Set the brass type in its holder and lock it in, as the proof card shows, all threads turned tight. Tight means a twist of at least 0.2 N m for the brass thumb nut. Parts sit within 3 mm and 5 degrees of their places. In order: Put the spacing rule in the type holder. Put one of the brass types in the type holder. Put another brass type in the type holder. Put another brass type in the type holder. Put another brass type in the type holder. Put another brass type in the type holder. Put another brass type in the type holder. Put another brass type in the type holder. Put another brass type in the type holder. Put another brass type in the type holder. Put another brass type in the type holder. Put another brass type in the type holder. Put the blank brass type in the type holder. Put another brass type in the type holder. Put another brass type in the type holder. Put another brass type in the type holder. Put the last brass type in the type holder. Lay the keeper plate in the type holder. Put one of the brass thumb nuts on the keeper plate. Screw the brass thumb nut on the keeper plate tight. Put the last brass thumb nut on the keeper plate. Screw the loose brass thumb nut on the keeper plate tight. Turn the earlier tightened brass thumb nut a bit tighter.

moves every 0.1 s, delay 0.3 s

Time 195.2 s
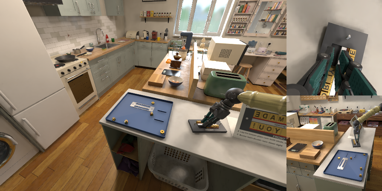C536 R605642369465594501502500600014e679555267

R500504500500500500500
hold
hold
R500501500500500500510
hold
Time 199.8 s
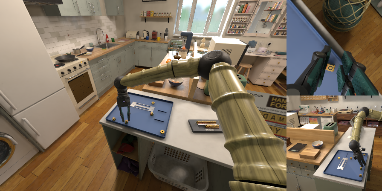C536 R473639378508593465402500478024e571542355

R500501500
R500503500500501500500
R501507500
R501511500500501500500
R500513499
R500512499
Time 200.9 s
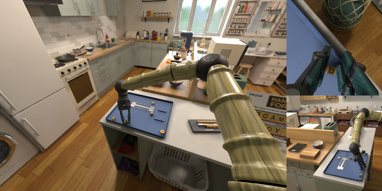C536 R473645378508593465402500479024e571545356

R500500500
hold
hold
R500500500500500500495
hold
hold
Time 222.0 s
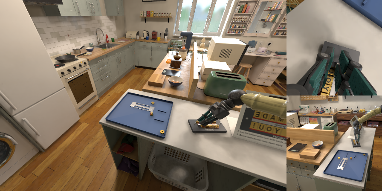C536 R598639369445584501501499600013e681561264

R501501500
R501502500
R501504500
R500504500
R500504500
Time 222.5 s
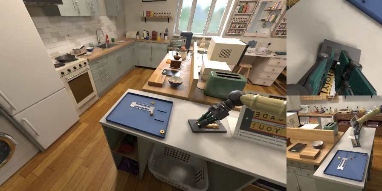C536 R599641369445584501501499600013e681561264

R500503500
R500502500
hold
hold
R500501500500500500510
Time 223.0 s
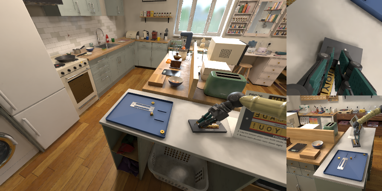C536 R599643369445584501501499600013e681562265

hold
R499500500
hold
R499498499
R499496500
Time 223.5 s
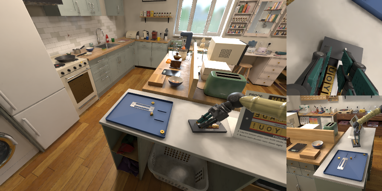C536 R599644369445584501501499600024e681562265

R499491500499500500500
R499484500
R496481500500501499500
R492481500500504497500
R482486501499510494500
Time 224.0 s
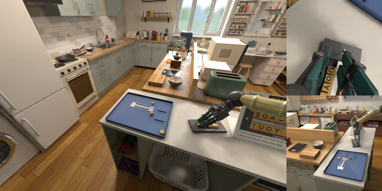C536 R599641369445584501501500600024e681561264

R469493502499517491500
R459498504498521490500e486468524
R456500506497523490500e478460535
R457501507497524490500
R457501509497524492500e465454544
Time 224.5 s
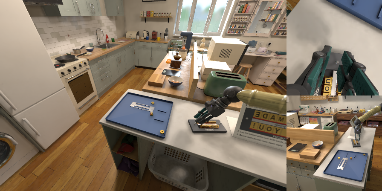C536 R589634370455589509520500598024e679555266

R456500511497523494500e460458547
R454501513497524495500e452457550
R452501517498524497500e445458550
R448500521500525499500e439462549
R449499523502524501500e440469544
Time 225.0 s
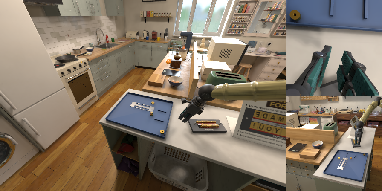C536 R566635375475595518560500580024e662531289

R451499524504522502500e443477538
R456499524506518503500
R463498523507515504500
R468498521508512504500e466492519
R473498519508509503500
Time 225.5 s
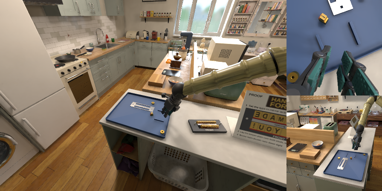C536 R539635387485595529588499548024e631512314

R477499517508507503500
R481499515508506503500
R485500512507505502500
R488502510505503502500
R491505508504502502500
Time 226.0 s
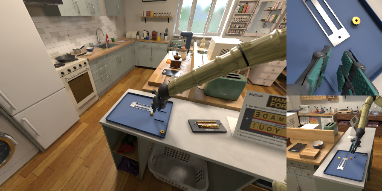C536 R523634397486589544595499530024e612508324

R493509506504502501500
R495509504
R497505502502501500500
R499502501
hold
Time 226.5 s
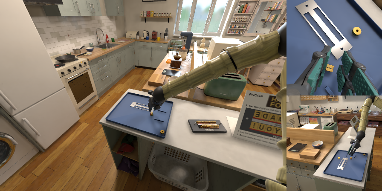C536 R518637402487585552597500525024e608512330

hold
R499501500500500501500
R499503500
R500507501
R500510501
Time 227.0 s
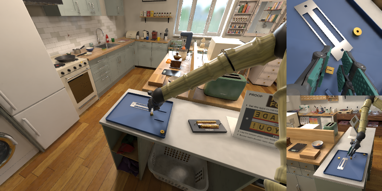C536 R517638403487584553597499524024e607513331

R499512501
R499512500
R500508500
R500503500
hold
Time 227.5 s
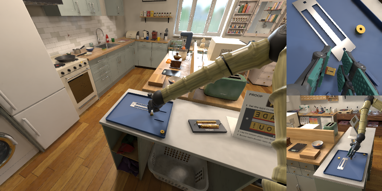C536 R517643403487584553597500524024e608517333

hold
R499500500500500500485
R500501500
hold
hold
hold
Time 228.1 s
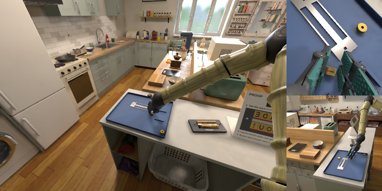C536 R517645403487584553597500524022e607518334

R500501499500500500495
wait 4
R500499500
R500495500
R499487500
R499479499
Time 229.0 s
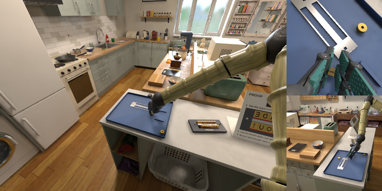C536 R517645403486583553597500524014e608519334

R500474499
R503476499498498499500
R510483497496495498500e506484485
R517490495493492498500e509486484
R525496491491488497500e509484482
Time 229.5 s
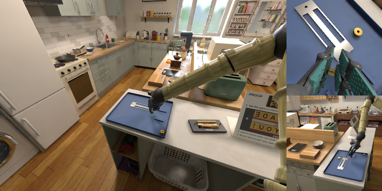C536 R517637403486584553597500524014e608513331

R529498489490484496500e519492483
R532500487490482496500e536509484
R538502484491480495500e550523483
R544503480492478495500e556529479
R549502477494475496500e560532472
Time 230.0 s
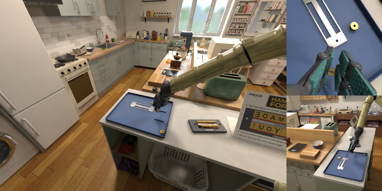C536 R528632399482590539591500542014e614505322

R552501474496472497500e562534464
R554500472499472499500e553523457
R553500473501473502500e540507454
R549499476502476504500e533504455
R544498478502478505500e531510457
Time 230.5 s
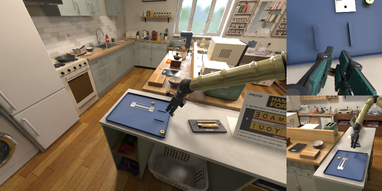C536 R552633388477595519564500576014e644520307

R539499481502481507500e534524460
R535500484501484508500e536537462
R530500486501487507500e532541467
R525499488501488507500
R519500490500490506500
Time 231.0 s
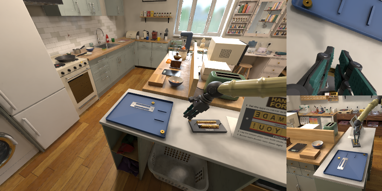C536 R577632376462592511527499596014e664527283

R516504493500492505500
R512509495500494504500
R509513496500496504500
R506511497500498502500
R504506498500498501500
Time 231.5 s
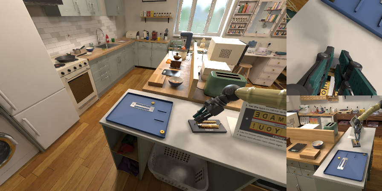C536 R590633370449586503506500600014e676546269

hold
hold
hold
R499500500
hold
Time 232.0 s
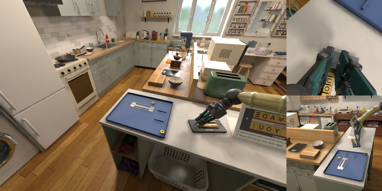C536 R594638368445584501501500600014e678551267

hold
R498499500
hold
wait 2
R500500499
R499501500
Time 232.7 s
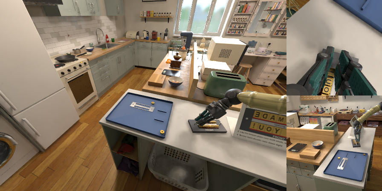C536 R593638368446584501501500600014e678551268

R498502500500499500500
R499504500
R500505500
R501504501
R502504501
R502503501
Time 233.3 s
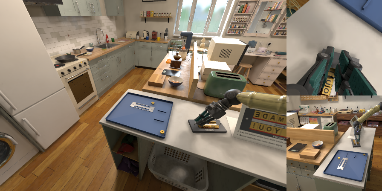C536 R593639368446584500500500600014e678551269

R501502501
R501502501
R500502501
R500503500
R500503500
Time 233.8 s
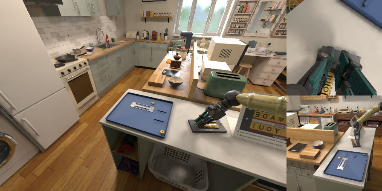C536 R594641369446584500500500600014e678551269

R499504500
R499504500
R499503500
hold
hold
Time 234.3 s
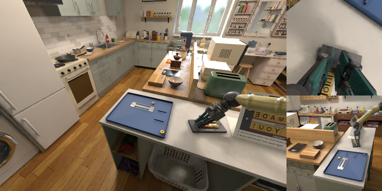C536 R594643369445584500500500600014e677551270

R499501500500500500510
hold
hold
hold
R499500500
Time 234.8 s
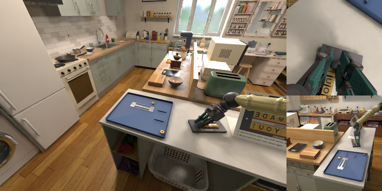C536 R594644369446584500500500600021e677551270

R499498499
R499493500
R499485500
R497479501500500499508
R493479503500501498500
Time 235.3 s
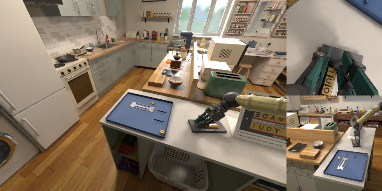C536 R594643369446584500500500600023e677552270

R485484508500502497529
R474492515500503495500e484477526
R463498520500504493526e476473539
R455501525500505492500e466467549
R450500528500505491507e457464555
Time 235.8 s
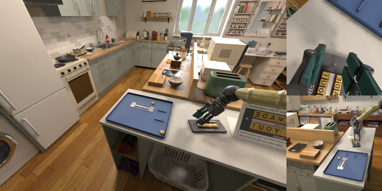C536 R590634372449586502503500600052e676546271

R449500529499506491500e453468555
R450501529499506491500e448469553
R450501529500506491500e441468551
R450501529500506491500e436470548
R450501529499506491500e433475545
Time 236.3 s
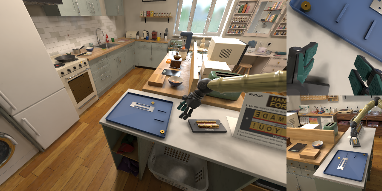C536 R565634386463593504512501599072e657529297

R449501530499506490500e429480543
R449501531499506490500
R452501528499506491500
R456501526499505492500
R463501522499504493500
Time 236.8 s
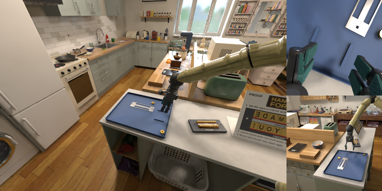C536 R538635402480598504523500597072e622515323

R469501519499504494500e458505518
R474500516499503496500e467506514
R478502513499502496500e470505512
R482504511500502497500
R484508509500502498500
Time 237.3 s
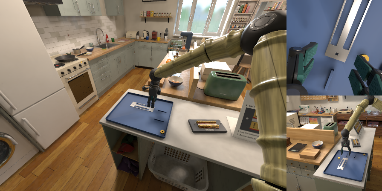C536 R517636415494600502531500595072e590513338

R489513507500502498500
R492515505500501498500
R495512503
R497506501
R499502500500500500500
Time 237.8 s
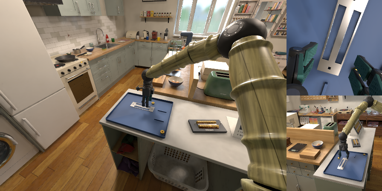C536 R509640420499600500535500594072e577517344

hold
hold
hold
hold
hold
R501499500
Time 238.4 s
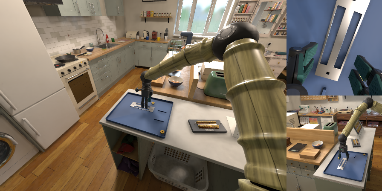C536 R508643421500600500535500594072e574520346

hold
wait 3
R499502499500501500500
R499506499500502500500
R499510500500502500500
R500513500
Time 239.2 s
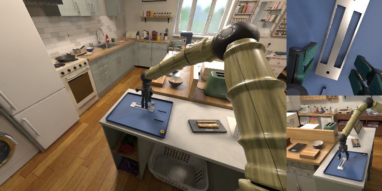C536 R508643421500600500535500594072e574519345

R500515500
R500514500
R500511500
R500506500
hold
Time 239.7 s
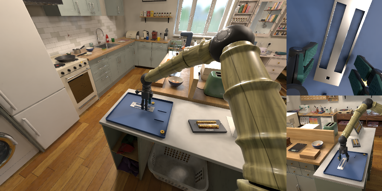C536 R508649421500600500537500593072e573522347

R499500499
R499500499500500500478
hold
R500500500
hold
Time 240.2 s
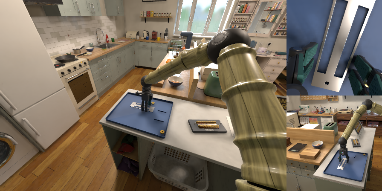C536 R508652421500600500537500593072e572524348

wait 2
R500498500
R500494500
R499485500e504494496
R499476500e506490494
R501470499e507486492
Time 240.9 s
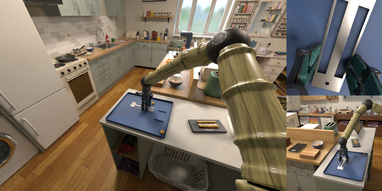C536 R508652420500600500537500593060e572523348

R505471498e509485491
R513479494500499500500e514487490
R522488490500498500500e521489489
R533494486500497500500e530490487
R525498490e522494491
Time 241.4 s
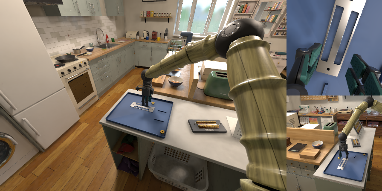C536 R510639420500600500537500593053e575517344

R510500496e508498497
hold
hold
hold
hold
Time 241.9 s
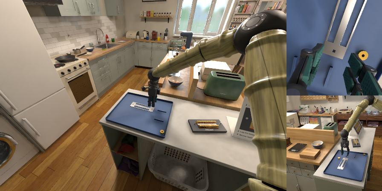C536 R520636415499600501534500594050e585513339

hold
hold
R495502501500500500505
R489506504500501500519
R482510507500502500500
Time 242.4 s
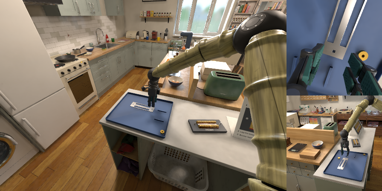C536 R520637416500600500534500594050e585513339

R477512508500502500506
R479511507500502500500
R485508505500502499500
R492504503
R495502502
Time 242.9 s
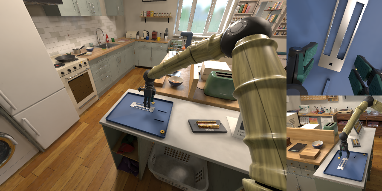C536 R512641418500600500536500593073e579516343

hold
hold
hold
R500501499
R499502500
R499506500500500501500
